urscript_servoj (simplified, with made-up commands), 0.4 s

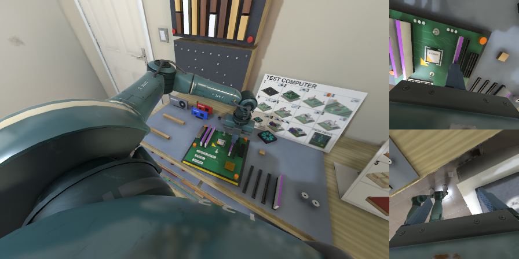R joints 109 83 -103 118 -85 94 -145, 362 -380 216, 0 0 -100, 0 -100 0, 110. L joints 88 42 -105 91 -92 74 -109, 495 219 86, 0 0 -100, 37 -93 0, 0. Torso joints 434. Base. Head 46 44. Camera 86 59 545, 50 51 -70, 72 -69 0
right: servoj([1.9011, 1.4525, -1.8037, 2.0599, -1.4916, 1.6363, -2.5361])
right: rq_move(0)
left: servoj([1.5378, 0.7408, -1.8244, 1.5934, -1.6034, 1.2964, -1.9074])
left: rq_move(255)
set_torso([0.434])
set_base([0.000, 0.000, 0.0000])
set_head([0.8048, 0.7753])

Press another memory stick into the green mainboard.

right: servoj([1.9002, 1.4453, -1.8042, 2.0536, -1.4902, 1.6363, -2.5355])
left: servoj([1.5127, 0.7297, -1.8332, 1.5734, -1.6149, 1.2804, -1.9119])
set_base([0.000, 0.000, -0.0002])
set_head([0.8023, 0.7749])
